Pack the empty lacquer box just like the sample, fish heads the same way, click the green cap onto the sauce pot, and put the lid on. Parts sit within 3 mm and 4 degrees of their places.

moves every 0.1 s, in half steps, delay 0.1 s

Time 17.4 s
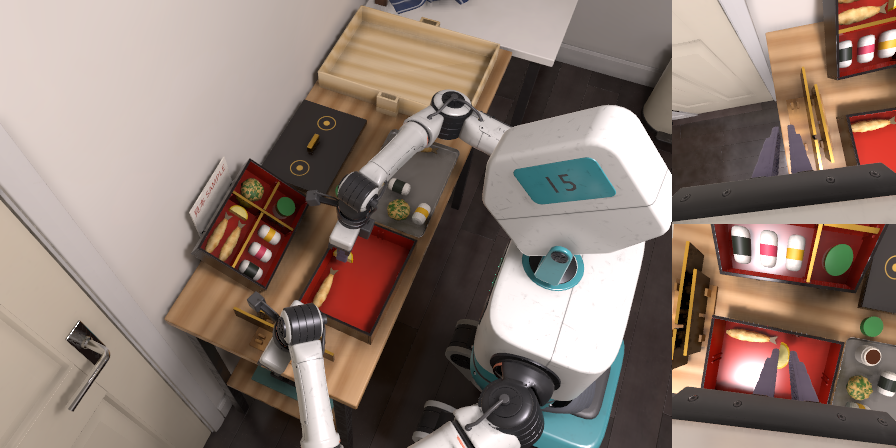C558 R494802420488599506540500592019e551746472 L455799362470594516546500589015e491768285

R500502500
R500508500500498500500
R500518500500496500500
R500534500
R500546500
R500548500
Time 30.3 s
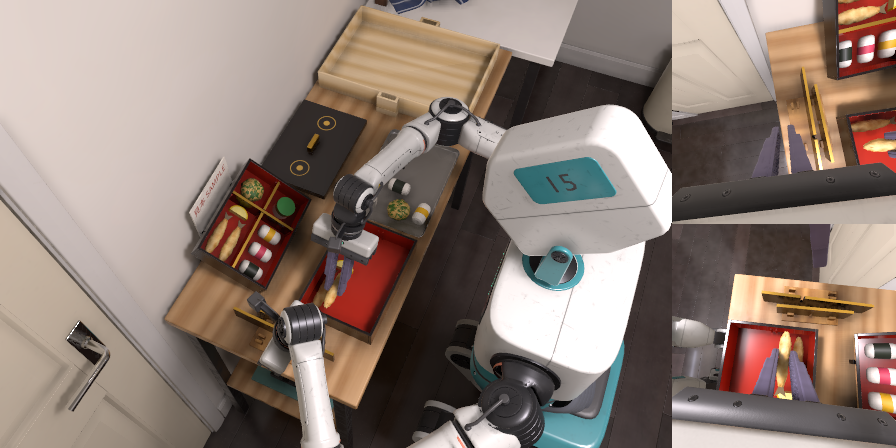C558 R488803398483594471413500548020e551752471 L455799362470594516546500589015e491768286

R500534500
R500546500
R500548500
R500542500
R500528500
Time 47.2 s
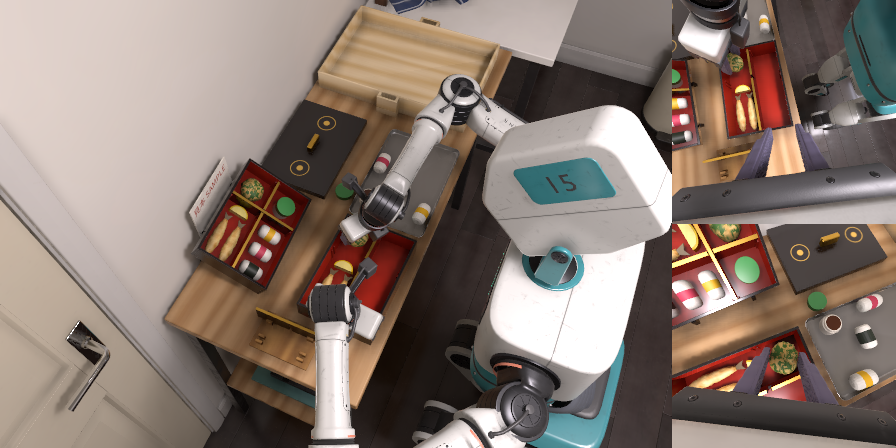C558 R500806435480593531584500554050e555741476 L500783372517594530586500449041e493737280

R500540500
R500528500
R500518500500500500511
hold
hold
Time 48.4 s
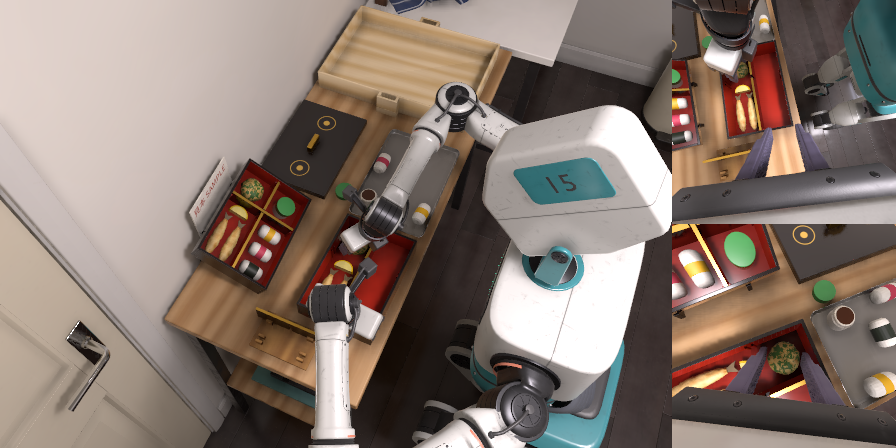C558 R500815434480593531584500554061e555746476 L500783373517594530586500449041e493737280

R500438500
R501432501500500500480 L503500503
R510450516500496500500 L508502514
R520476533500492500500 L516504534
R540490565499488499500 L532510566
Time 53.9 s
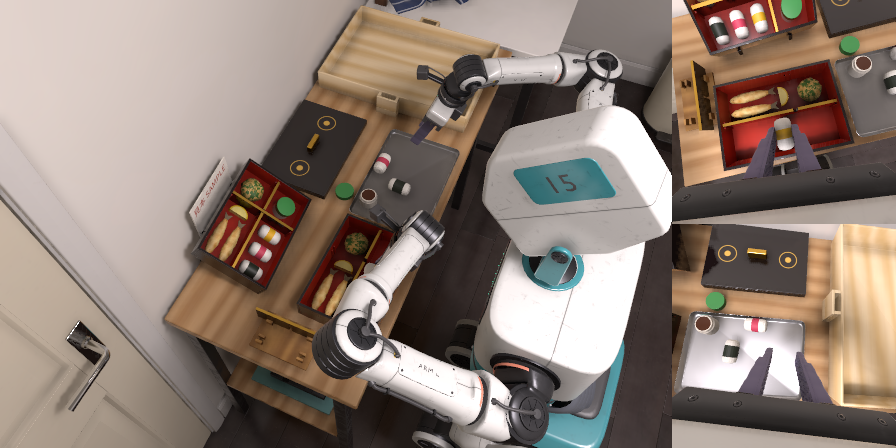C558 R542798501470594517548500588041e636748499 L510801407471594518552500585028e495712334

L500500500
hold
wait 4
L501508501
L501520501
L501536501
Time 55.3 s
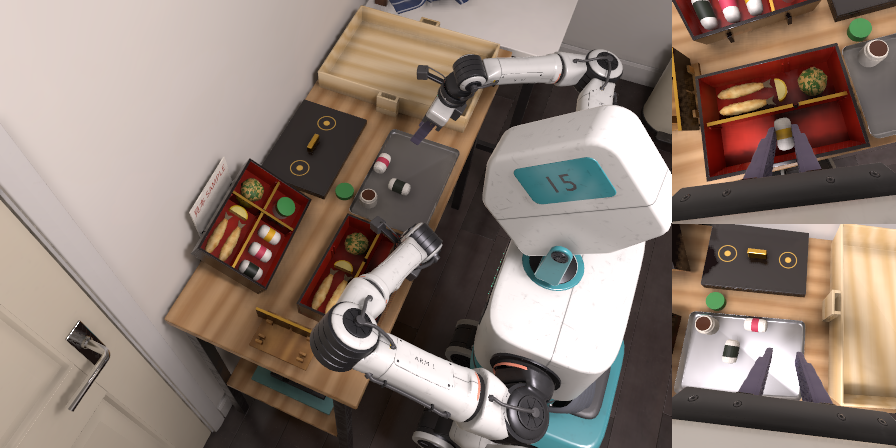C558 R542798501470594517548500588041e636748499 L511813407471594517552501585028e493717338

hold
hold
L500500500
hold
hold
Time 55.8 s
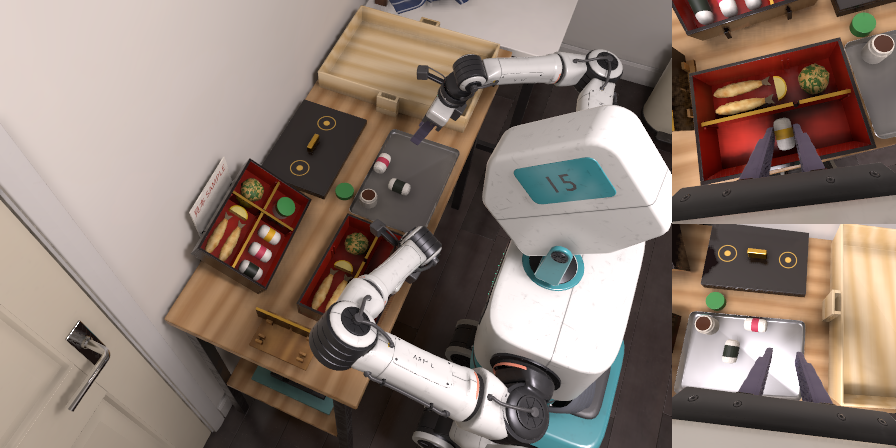C558 R542798501470594517548500588041e636748499 L511815407471594517552501585034e493718339

hold
hold
L500482500
L500464500
L500446500
L497438500500500500486
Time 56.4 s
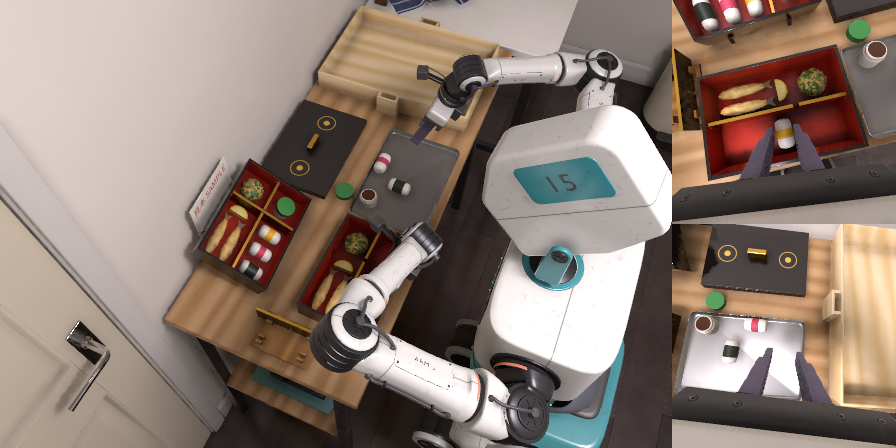C558 R542798501470594517548500588041e636748499 L511810407471594517552501585034e493716338

L485454495501498501500
L466476488503498503500
L434486474504496504500
L406490465504494507500e486504428
L392494459505494509500e489508422
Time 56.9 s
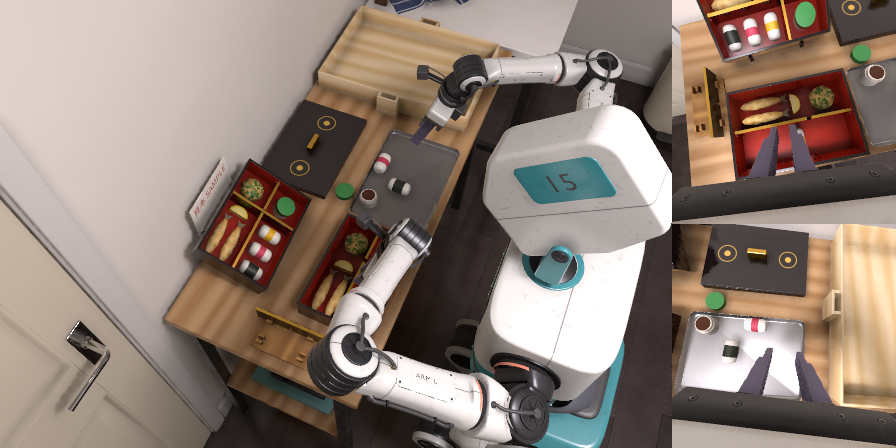C558 R542798501470594517548500588041e636748499 L500800403468593519550500586020e493713328

L388496458505494509500e490514423
L386496456504494510500
L386500456504494510500
L391502458504494510500
L396504461504494510500
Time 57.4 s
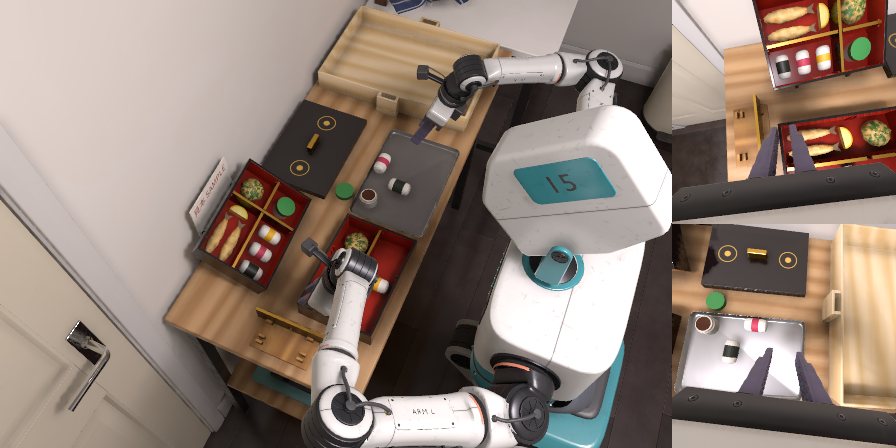C558 R542798501470594517548500588041e636748499 L469800391460589521546500589020e490718307

L423508471504496507500
L454510483
L480508494500498503500
L494504497500498503500
hold
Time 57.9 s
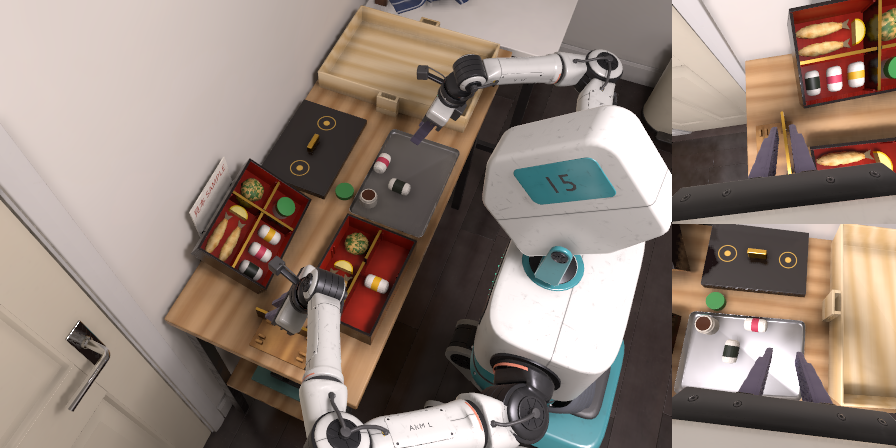C558 R542798501470594517548500588041e636748499 L455802386455587522543500590020e490723299

hold
L501514501e500498506
L501532501
L500540500
L501538499
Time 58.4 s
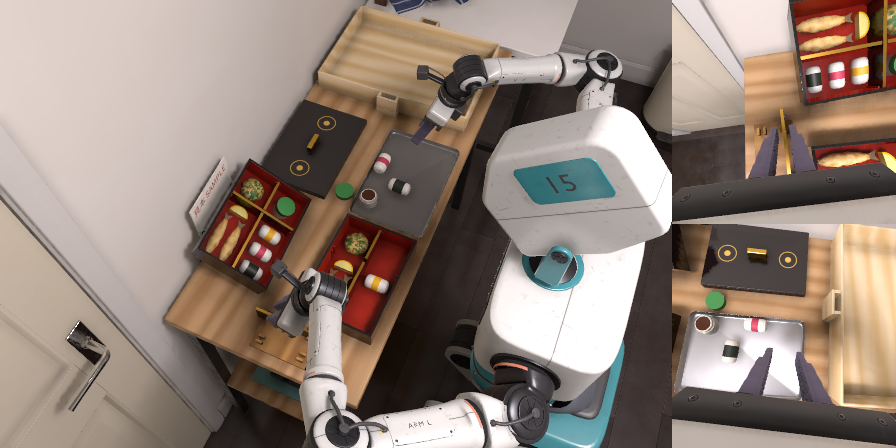C558 R542798501470594517548500588041e636748499 L455806386455586522543500590020e489723299

L501528501
L501516501500500500480
L500508500
hold
hold
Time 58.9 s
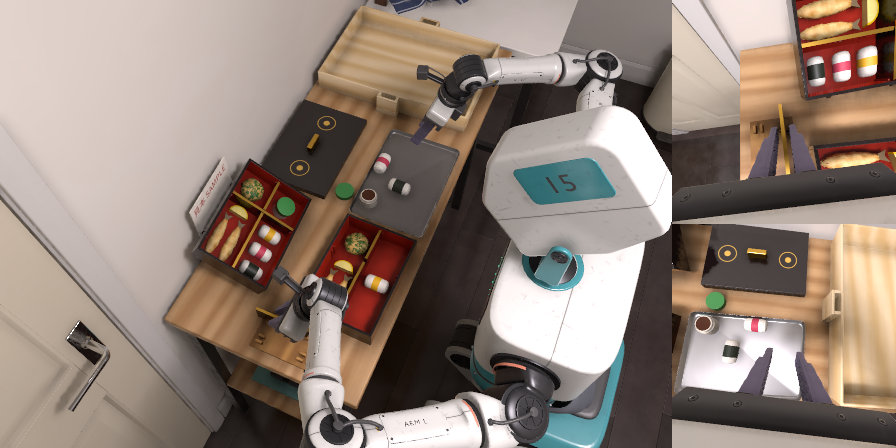C558 R542798501470594517548500588041e636748499 L455812386455586522543500590014e488727301

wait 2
L500498500
L500488500
L500476500
L500466500
L503460500e509478495
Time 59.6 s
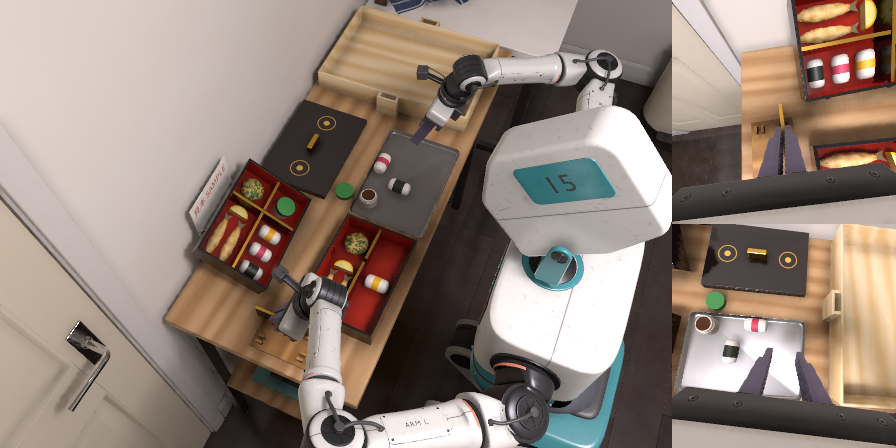C558 R542798501470594517548500588041e636748499 L455809386455586522543500590005e488726300

L517460506e510474502
L538464516e508474512
L569470534499502499500e505472534
L595472550e506466558
L603480562e507466577
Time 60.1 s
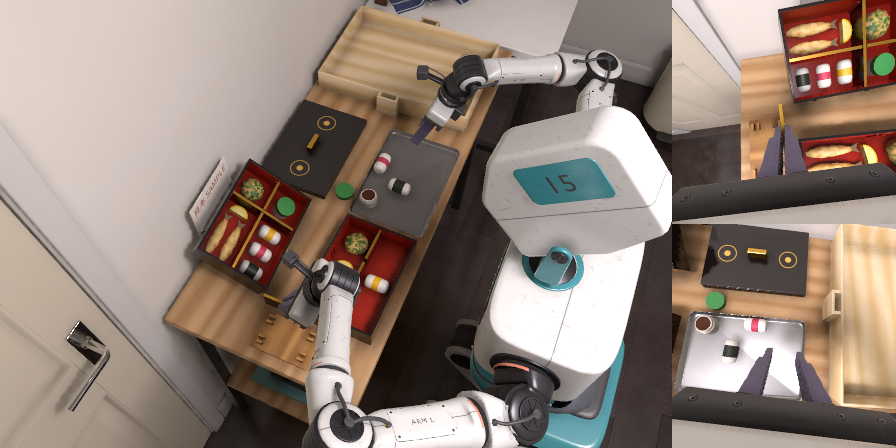C558 R542797501470594517548500588041e636748499 L463799390455587522543500590005e490719303

L597484567500502500500e511470587
L589488573e515476594
L580492578e518484597
L567496582e522490595
L555502580501502499500
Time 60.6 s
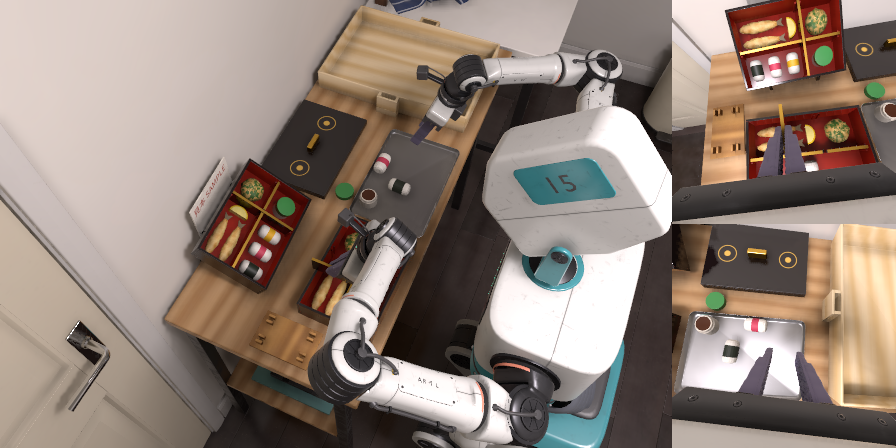C558 R542798501470594517548500588041e636748499 L489795409455587522544500590005e494712327

L535506560
L519510537
L508514517
L503516506
hold
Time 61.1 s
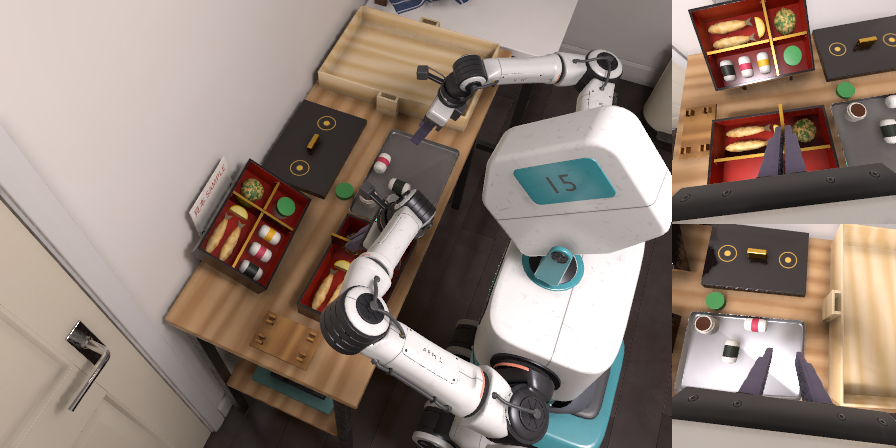C558 R542798501470594517548500588041e636748499 L497797423456587523545500589005e498713343

L499502499
hold
hold
L499504499497502494500
L499506499495502489500
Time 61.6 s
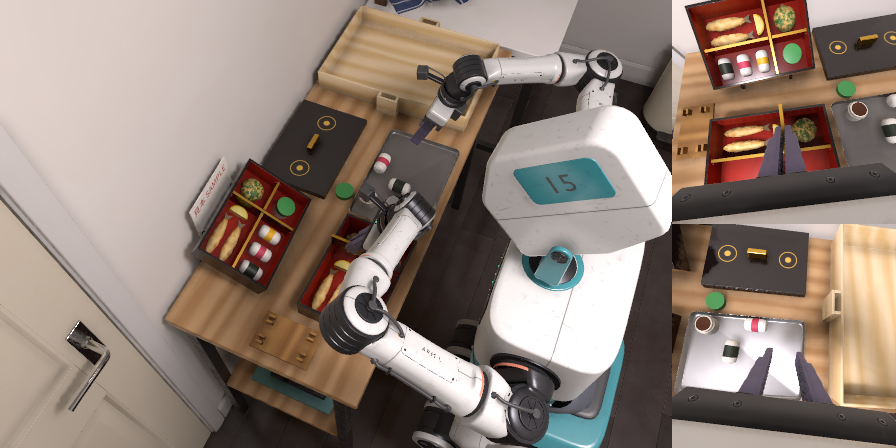C558 R542798501470594517548500588041e636748499 L497798423456587523545500589005e497713343

L500510500495502491500
L499512501
L499512501500500500500
L496510501
L497512500503500506500
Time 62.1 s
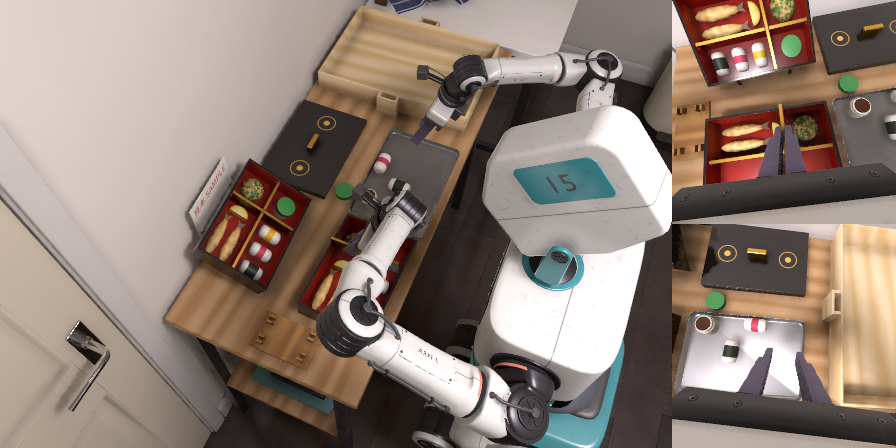C558 R542798501470594517548500588041e636748499 L497801423461590521546500589005e496716343

L500516500505500509500
L504524499504500507500
L504532499503500506500
L501536499e501510516
L500534500e501510513
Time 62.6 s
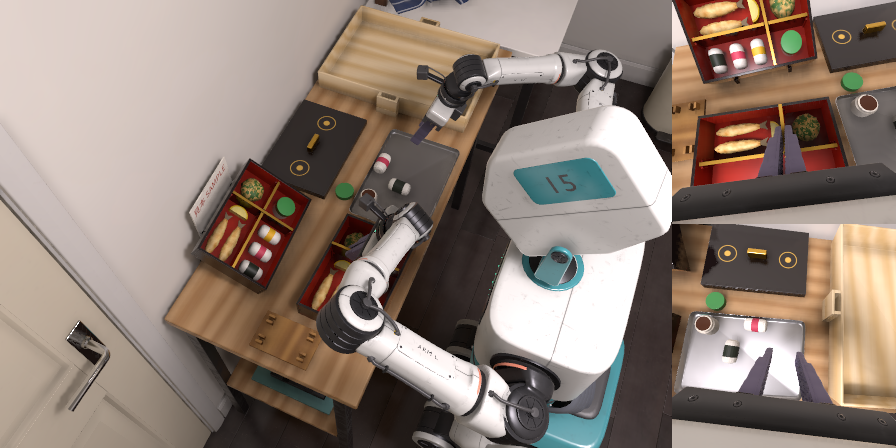C558 R542798501470594517548500588041e636748499 L497807423455586524546500589005e496718346

L501524499
L500514500
L500506500
hold
hold
L500502500500500500513
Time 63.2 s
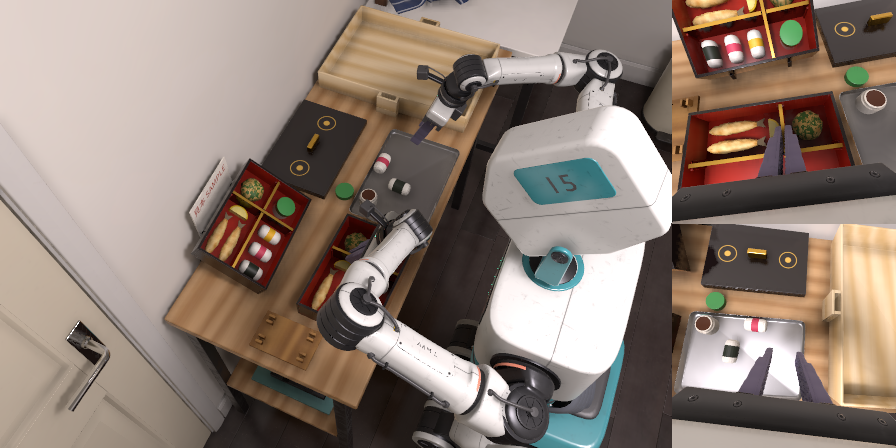C558 R542798501470594517548500588041e636748499 L497812423455586524546500589005e496719348

hold
hold
hold
L500502500
hold
R485506473 L500492500
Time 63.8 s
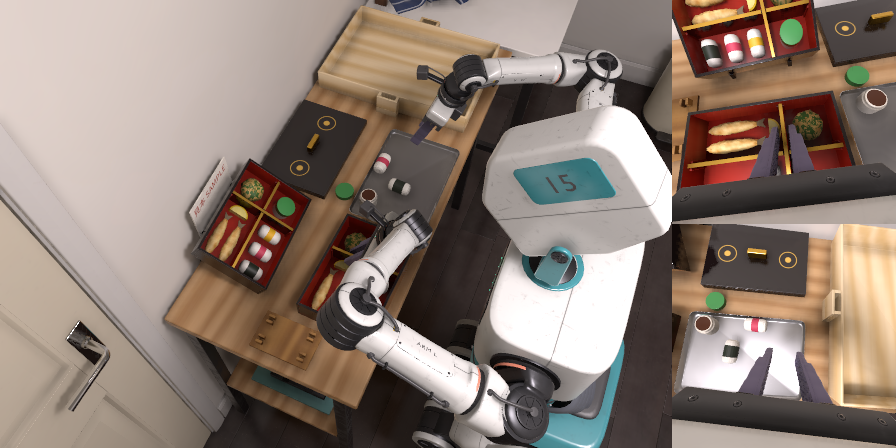C558 R542798501470594517548500588041e636748499 L497812422455586524546500589018e496720348

R459514423 L500478500
R440526388499500499500e413484519 L500462500
R436538378e389482514 L499448499
R453532407 L496446490500500500522
R478516454 L492456474
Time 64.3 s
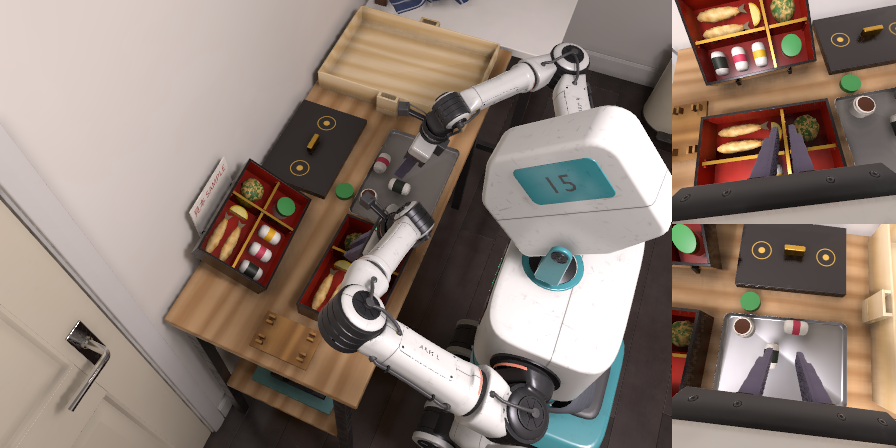C558 R530804477471594517548500588041e618746502 L497803422455586524546500589018e497716345

L481464446
L467468410500502500500
L457472383499504499500e483484364
L456474373499504499500e494492348
L455476372499504499500e505510340
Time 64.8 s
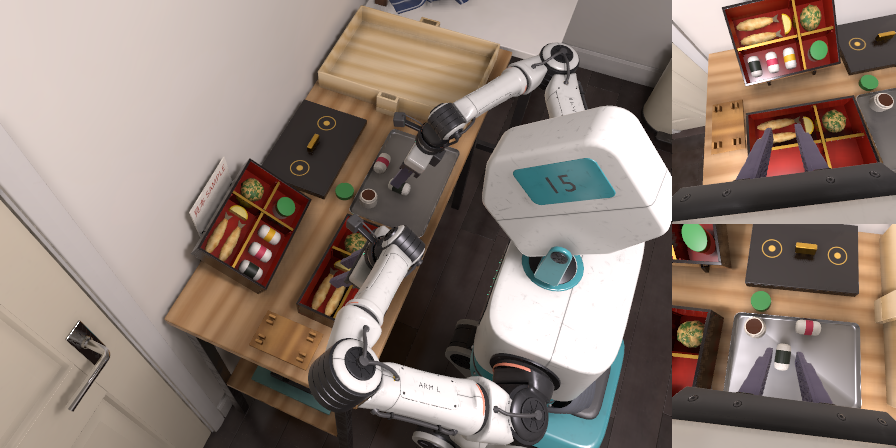C558 R528805474470594516548500588041e613745502 L490794400456586525548499588040e494711322

L453480370497504500500e518528336
L453484370e531544335
L455486369499502501500e547562341
L456488370497502500500
L458492375497502500500
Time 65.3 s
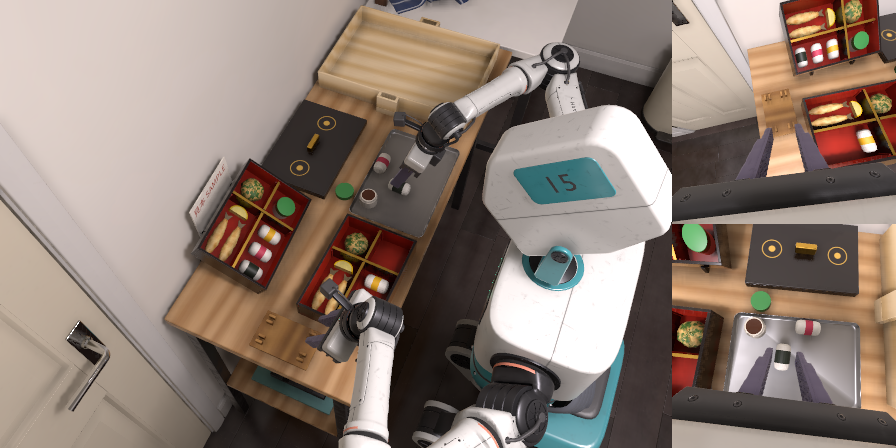C558 R528805474470594516548500588041e613745502 L478788365457586527551499586040e501720276

L464496396497502500500
L473498429497502500500
L484498460
hold
hold
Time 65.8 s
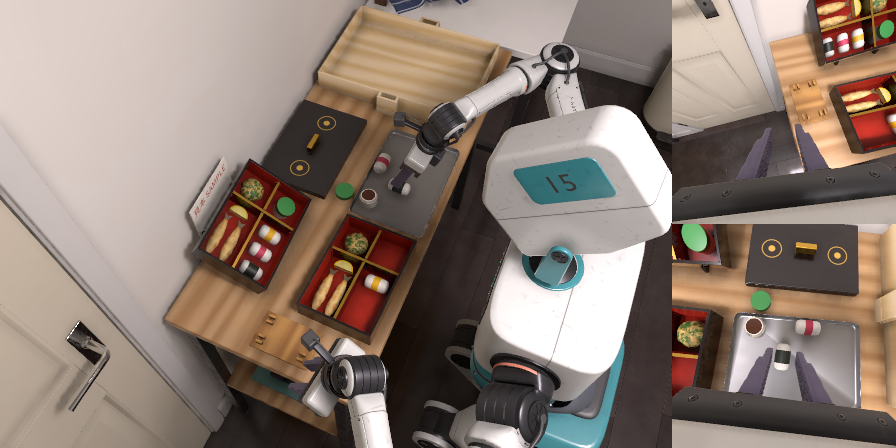C558 R528805474470594516548500588041e613745502 L471787345458587527553500585040e515740254

hold
R499516499
R499532499 L499500499
R500540500
R500538500
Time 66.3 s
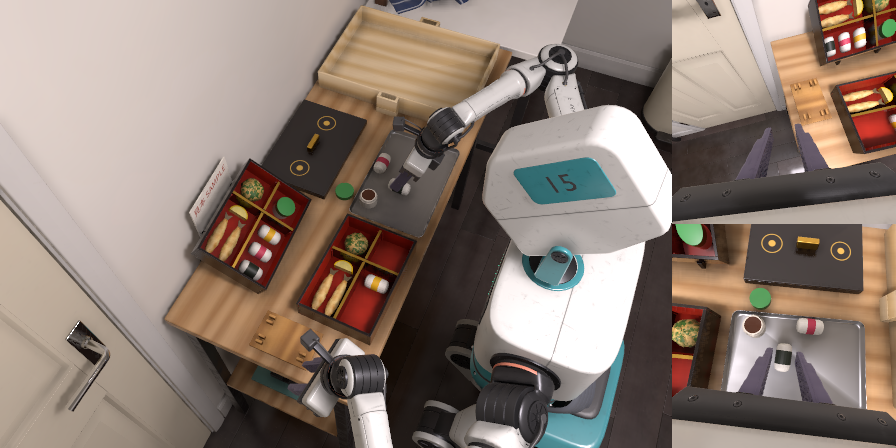C558 R528810474470594516548500588041e612746502 L471787345458587526553500585040e515740254

R501528499
R501516499501500499487
hold
hold
hold
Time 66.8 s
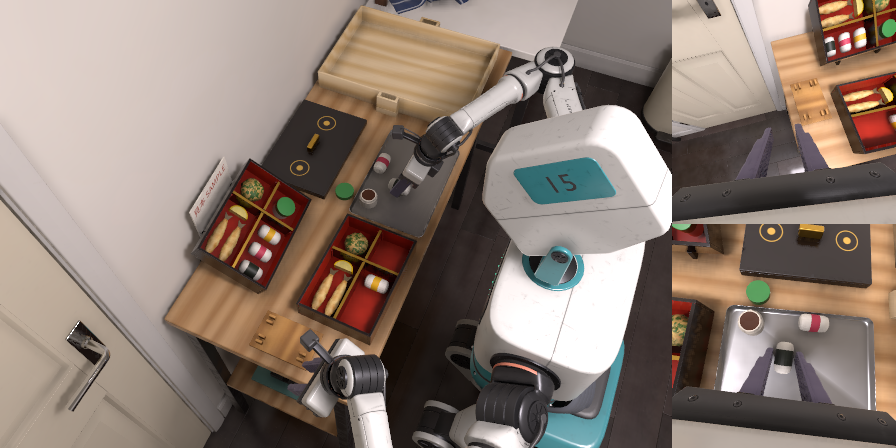C558 R528815474471594517548499588030e612748503 L471787344458587526553500585040e515740254

R500498500
R500488500
R499474499
R495466486
R488466467
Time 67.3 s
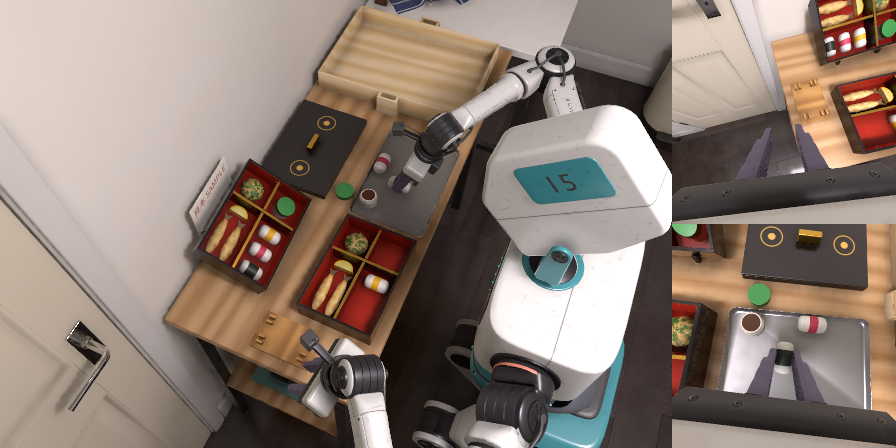C558 R528811473471594517548499588028e612748503 L471787345458587526553500585040e515740254

R479470437500498500500
R471472412
R466474397e393474478 L500500500
R464476393e388468466
R464480393
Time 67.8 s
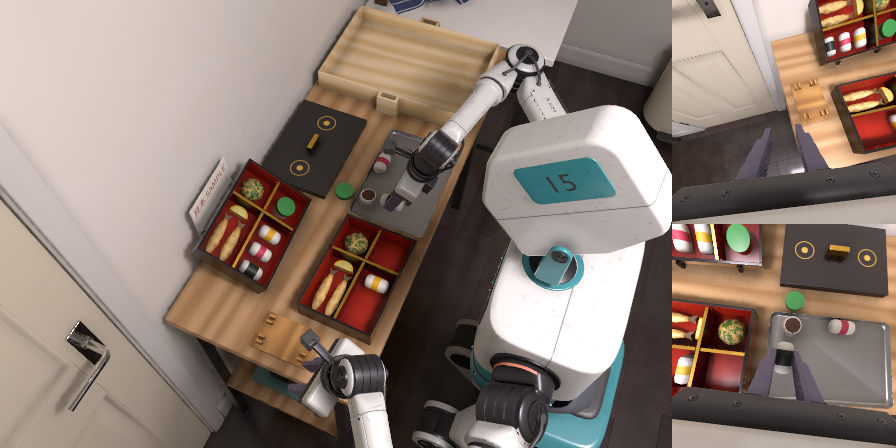C558 R521803452470594517548499588028e593743499 L471787345458587526553500585040e515740254

R463482392499498501500
R463484392
R466486392
R466490392
R463492392500498500500e419482412
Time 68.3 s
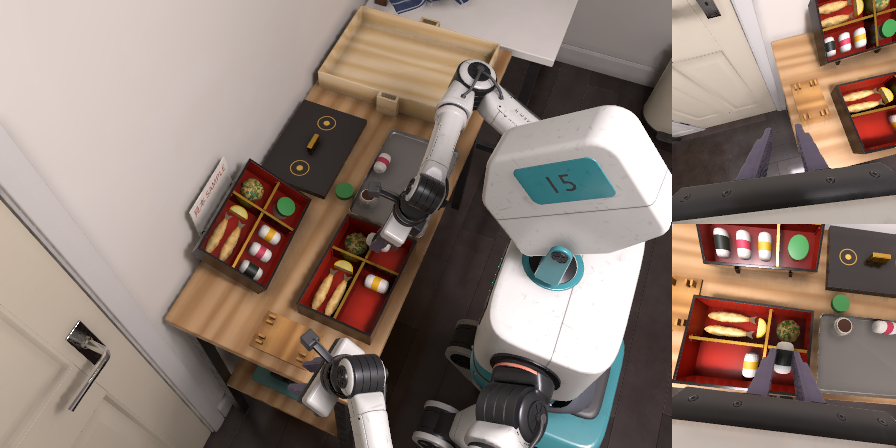C558 R512799423470594517547499588028e563737483 L471787345458587526553500585040e515740254

R463494392e429482408
R464496393499498501500
R466500395
R468502403499498501500
R475504427
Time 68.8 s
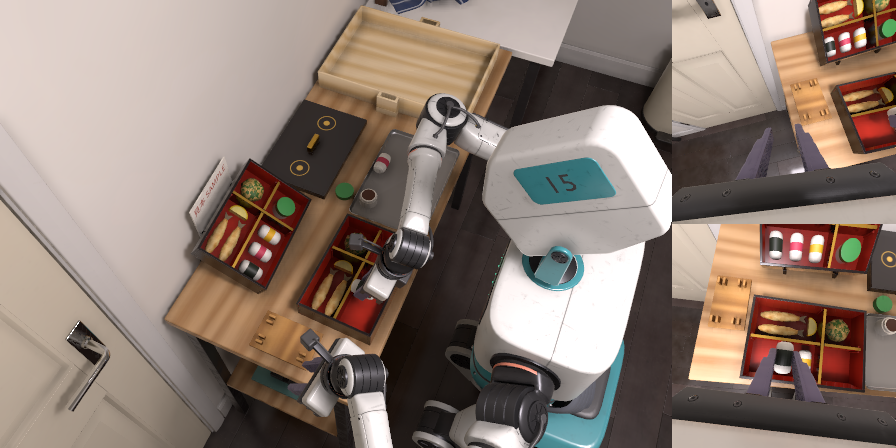C558 R502798393470594517546499589028e544733457 L471787345458587526553500585040e515740254

R484508457
R493514481
R497516494
hold
hold
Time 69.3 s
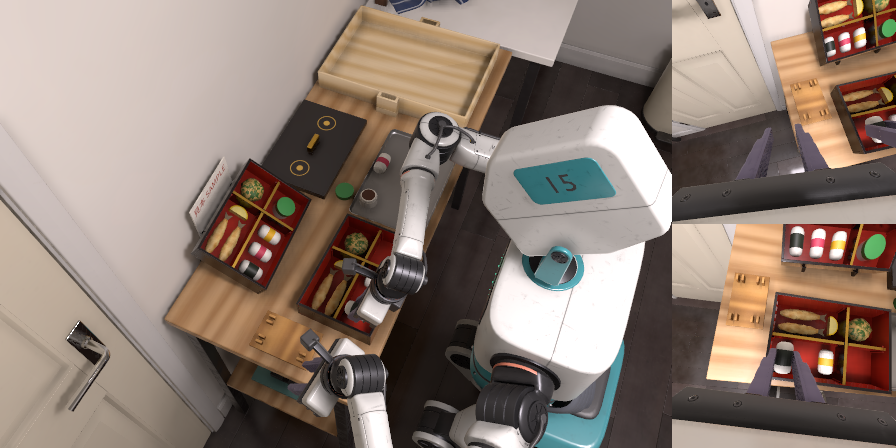C558 R500801385470594516546499589028e540735446 L471787345458587526553500585040e515740254

hold
hold
R500500500
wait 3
R501508501
R500520503
R499534501
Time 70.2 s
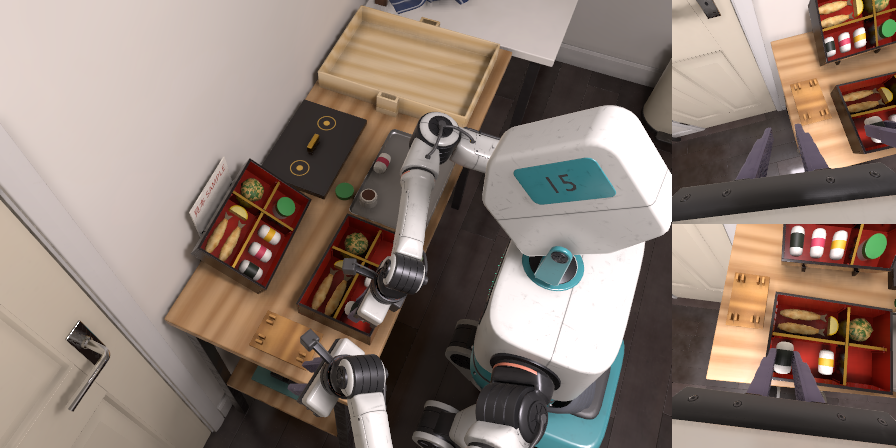C558 R500802385470594516546500589028e540735447 L471787345458587526553500585040e515740254

R500546500
R501548499
R500542500
R500528500
R500516500500500500506
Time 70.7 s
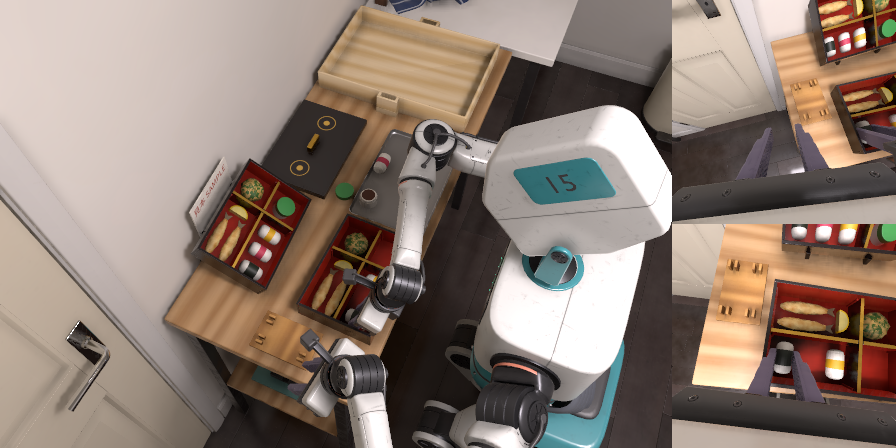C558 R499813385470594516546499589028e539741447 L471787345458587526553500585040e515740254

hold
R500502500
hold
hold
hold
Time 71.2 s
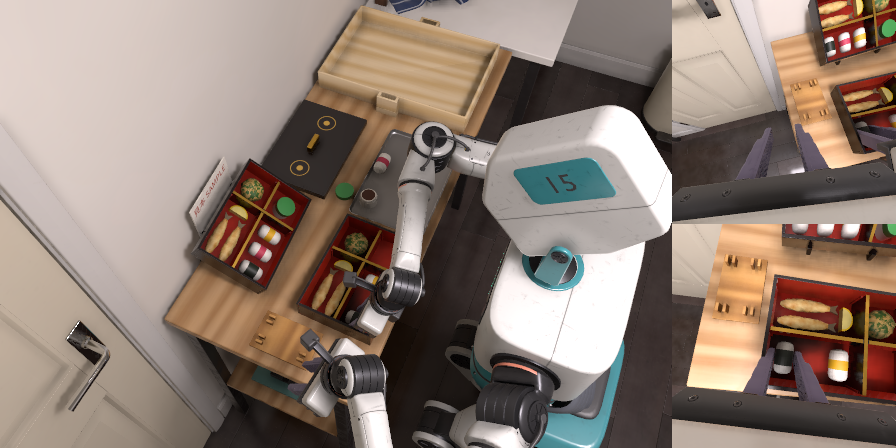C558 R500815385470594516546499589034e539742446 L471787345458587526553500585040e515740254

hold
hold
R500482500
R500464500
R500446500
R501438504500502500507
